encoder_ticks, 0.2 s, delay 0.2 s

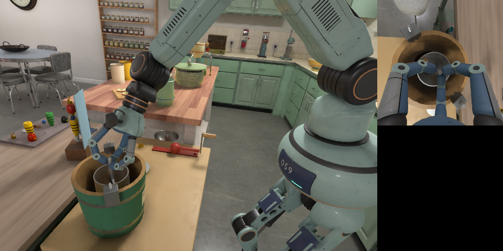R joints 12 36 97 64 28 -11, 607 -30 872, 46 31 -83, 56 -83 -1, 9, tips 0 -16 133, 10 6 131, -5 6 133. Torso joints 247. Base. Camera 546 390 1189, -28 -85 -45, -96 28 7
2183,2456,3151,2780,2369,1925,9,0,-16,133,10,6,131,-5,6,133,247,0,0,2048

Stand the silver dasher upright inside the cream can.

2216,2408,3128,2572,2425,2175,38,0,-27,132,22,13,132,-23,14,133,247,0,0,2048
